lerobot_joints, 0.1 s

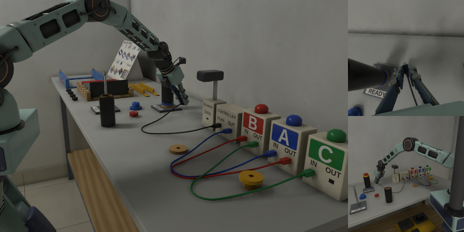R joints -45 61 -1 60 -6 24 11, 626 550 912, 45 35 -82, 62 -79 0, 16. Torso joints 374. Base. Camera 330 -764 1244, 18 94 -29, 98 -19 0
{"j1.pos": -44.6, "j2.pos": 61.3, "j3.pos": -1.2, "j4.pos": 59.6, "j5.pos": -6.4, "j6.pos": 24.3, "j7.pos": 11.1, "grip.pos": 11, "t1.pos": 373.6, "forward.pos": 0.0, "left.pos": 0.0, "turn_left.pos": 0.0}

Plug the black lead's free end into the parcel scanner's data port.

{"j1.pos": -47.4, "j2.pos": 53.4, "j3.pos": -5.0, "j4.pos": 68.0, "j5.pos": -6.4, "j6.pos": 24.7, "j7.pos": 15.8, "grip.pos": 0, "t1.pos": 373.7, "forward.pos": -0.1, "left.pos": 0.0, "turn_left.pos": 0.0}
